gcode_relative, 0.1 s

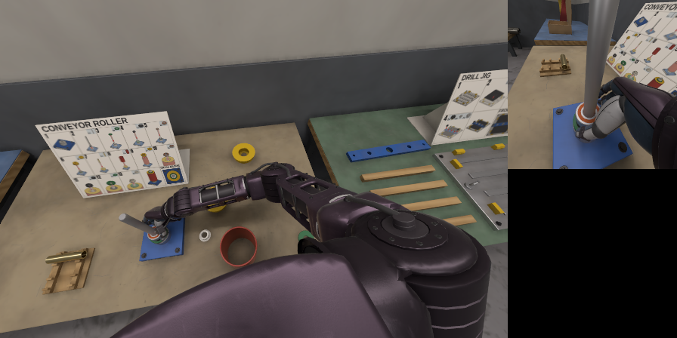R 357 231 82, -36 43 -83, 77 64 1, 38, tips 12 4 104, 13 73 105, 5 36 56, -9 35 49, -18 34 44. Base. Camera 115 -25 694, 49 -19 -85, -36 -93 0

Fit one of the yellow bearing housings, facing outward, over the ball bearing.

G91 G1 X0.2 Y-0.5 Z0.9 A0.0 B0.0 C0.0 S37.7
M100 (ring) 0.0 -1.4 0.3
M100 (little) -0.2 0.5 -1.8
